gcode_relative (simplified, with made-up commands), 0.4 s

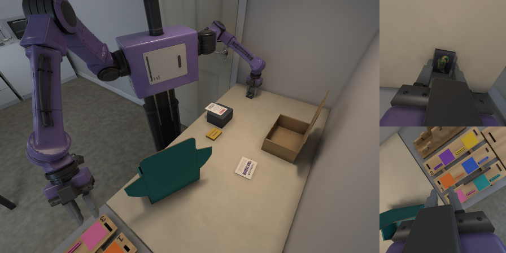R 565 -443 242, 48 0 -88, 0 -100 0, 30. L 111 605 22, 0 0 -100, -95 -31 0, 48. Base. Camera 877 -267 725, -67 32 -68, 48 88 -6

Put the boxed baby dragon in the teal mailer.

T2 G91 G1 X-0.2 Y0.1 Z12.5 A0.1 B-0.1 C0.0 S44.3
